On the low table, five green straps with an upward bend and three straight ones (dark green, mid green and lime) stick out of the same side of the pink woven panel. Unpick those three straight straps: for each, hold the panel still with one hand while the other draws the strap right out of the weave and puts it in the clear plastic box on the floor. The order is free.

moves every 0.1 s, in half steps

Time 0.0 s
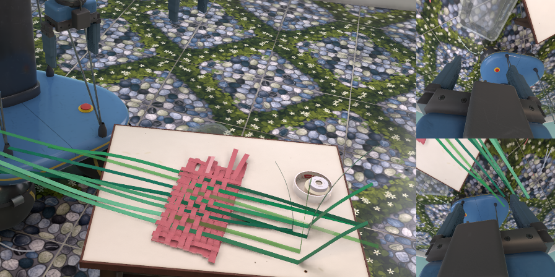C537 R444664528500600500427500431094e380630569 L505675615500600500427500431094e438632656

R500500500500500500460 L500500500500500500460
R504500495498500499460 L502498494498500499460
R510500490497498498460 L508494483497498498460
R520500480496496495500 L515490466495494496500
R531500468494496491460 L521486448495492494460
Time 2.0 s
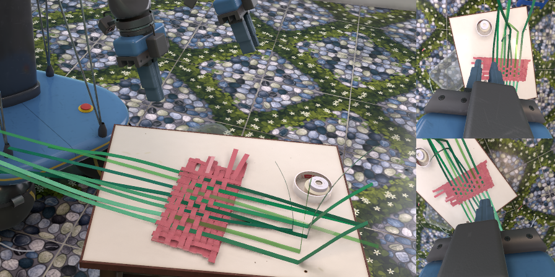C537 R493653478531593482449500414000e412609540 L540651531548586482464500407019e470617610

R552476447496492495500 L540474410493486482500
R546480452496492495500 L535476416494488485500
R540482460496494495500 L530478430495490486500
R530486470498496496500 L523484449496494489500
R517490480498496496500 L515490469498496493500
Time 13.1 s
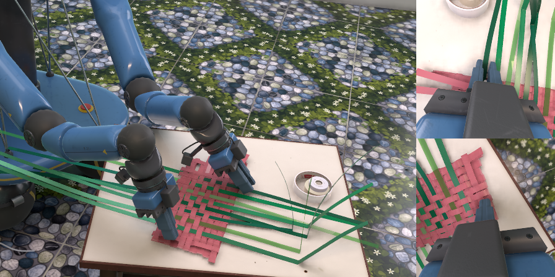C537 R504733467537591481455499411000e427713526 L549734512562577484475500403012e479722585

hold
hold
L501502498500500500496
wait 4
L501504498
hold
hold
L501502498
L504500498
L510496497
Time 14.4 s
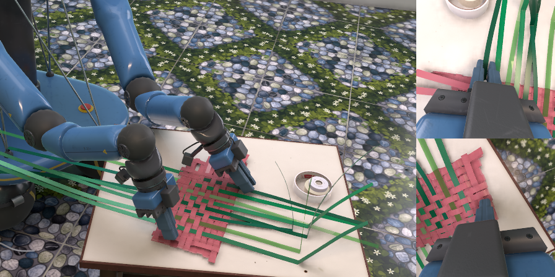C537 R504733467537591481455499411000e427713526 L550733512562577484476500403012e479722585

L519494494
L533496492
L542496491
L546498489
L546498489
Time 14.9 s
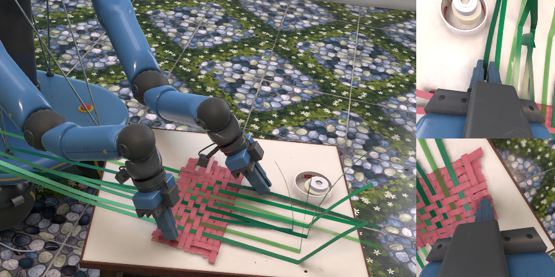C537 R504733467537591481455499411000e427713526 L560732510562577485476500403012e484715583

L546498489
L543498489
L530500493
L518500496
L510502497
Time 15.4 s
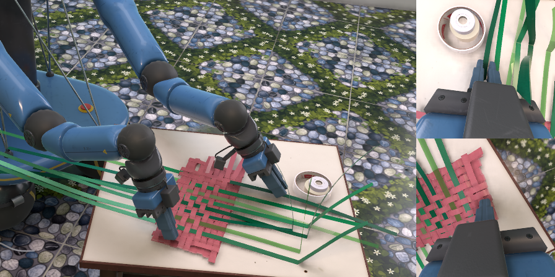C537 R504733467537591481455499411000e427713526 L568731508562577484476500403012e490706582

hold
hold
hold
L494494501
L488482506
L482472514
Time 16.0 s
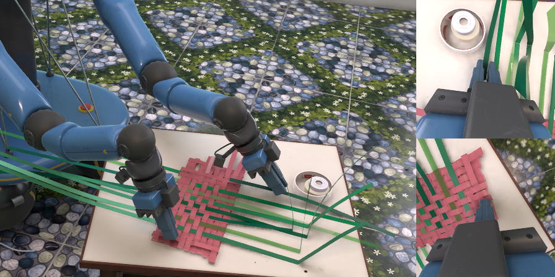C537 R504733467537591481455499411000e427713526 L567729509562577484475500403012e489707582

L478466526501502498500
L481468553499504494500
L487476578497504490500
L492484594496504489500
L495488601497504488500
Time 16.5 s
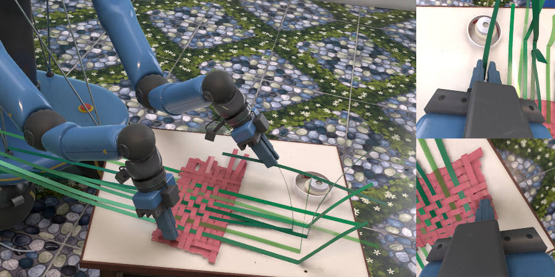C537 R504733467537591481455499411000e427713526 L562720525566572479472499404012e486724591

L494494602498504489500
L494498602497504490500
L494500602496506492500
L495502604498506493500
L495506604499506494500
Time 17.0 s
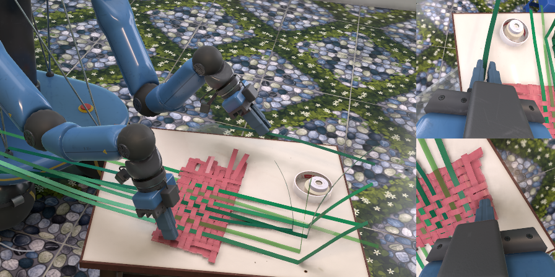C537 R504733467537591481455499411000e427713526 L560719554571565473466498406012e483741609

L494510602499506494500
L494512602498508496500
L494514602498508496500
L495516601498508496500
L495520601500510497500
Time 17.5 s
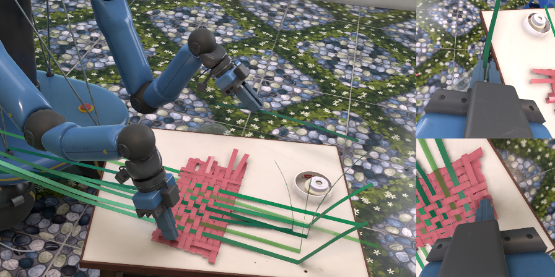C537 R504733467537591481455499411000e427713526 L557722583572561466459498409012e479752628

L493522600501512498500
L494524598501514498500
L493528597503514500500
L491534596503516500500
L491538593504520501500
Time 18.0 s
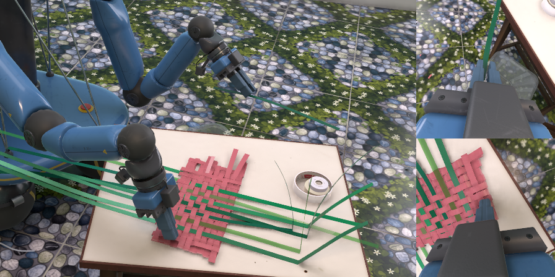C537 R504733467537591481455499411000e427713526 L555729610567560457446499416012e471759646

L492542588506522502500
L492548581509526504500
L490552570512530504500
L490554557512530504500
L488556546513532502500
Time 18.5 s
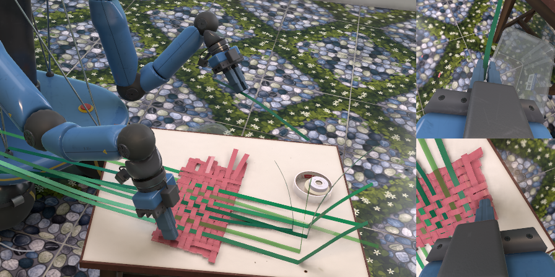C537 R504733467537591481455499411000e427713526 L552742632553566446426504433012e466760656

L488558533515532504500
L489558522518532503500
L490558510518532503500
L489558502518530503500
L486560489519528504500
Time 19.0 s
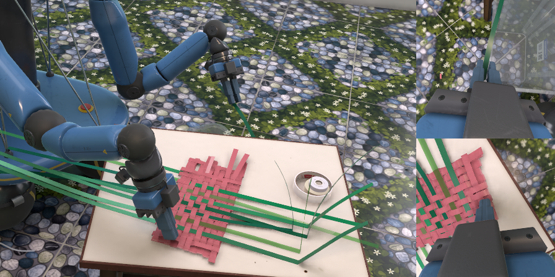C537 R504733467537591481455499411000e427713526 L549758637533575443409510460012e465760657

L487562478522528507500
L487564463524526508500
L487566450526522509500
L483566440524520511500
L480566433524518511500
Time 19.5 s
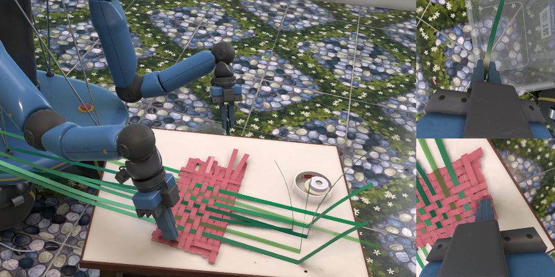C537 R504733467537591481455499411000e427713526 L544776626514589456401508485012e465760652

L480562433524514511500
L479558437521512508500
L482554447517510508500
L483550455514508505500
L484546458512506504500
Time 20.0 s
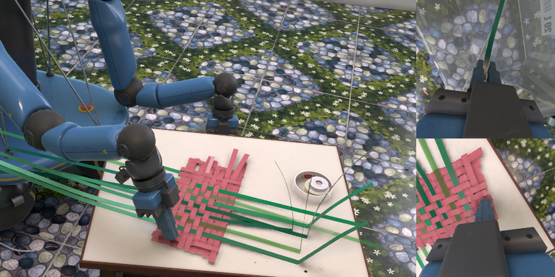C537 R504733467537591481455499411000e427713526 L539792610503596473400502497012e465760646

L485544459512504504500
L490534470509504504500
L493522480505504504500
L497510490502502501500
hold
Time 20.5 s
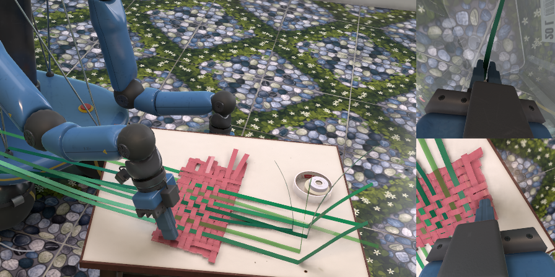C537 R504733467537591481455499411000e427713526 L537800602499598479400499501012e465760644

hold
hold
hold
L498502499500500500516
hold
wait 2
